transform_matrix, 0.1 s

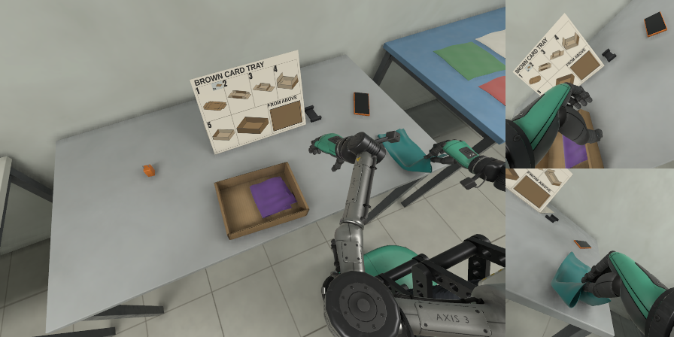R 408 -128 877, 41 -2 -91, 91 -3 41, 0, tips 13 39 126, 23 50 125, 1 50 127, -13 47 122, -27 49 110. L 503 256 966, 0 0 -100, -100 3 0, 60, tips 15 -9 124, 21 -84 125, 4 -84 125, -13 -85 122, -28 -87 109. Base. Camera 203 612 1601, 49 -16 -86, -38 -93 -4
right matrix: 0.038 0.911 0.411 0.408 0.999 -0.034 -0.018 -0.128 -0.002 0.412 -0.911 0.877; gripper: 0.000; thumb: 0.013 0.039 0.126; index: 0.023 0.050 0.125; middle: 0.001 0.050 0.127; ring: -0.013 0.047 0.122; little: -0.027 0.049 0.110
left matrix: -0.030 -1.000 -0.003 0.503 -1.000 0.030 0.003 0.256 -0.003 0.003 -1.000 0.966; gripper: 0.060; thumb: 0.015 -0.009 0.124; index: 0.021 -0.084 0.125; middle: 0.004 -0.084 0.125; ring: -0.013 -0.085 0.122; little: -0.028 -0.087 0.109
base: 0.000 0.000 0.000

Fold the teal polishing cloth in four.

right matrix: 0.047 0.946 0.322 0.423 0.999 -0.042 -0.021 -0.129 -0.006 0.322 -0.947 0.885; thumb: 0.018 0.073 0.110; index: 0.019 0.034 0.119; middle: 0.004 0.039 0.121; ring: -0.013 0.048 0.122; little: -0.027 0.050 0.110
left matrix: -0.030 -1.000 -0.003 0.504 -1.000 0.030 0.003 0.256 -0.003 0.003 -1.000 0.966; index: 0.021 -0.085 0.125
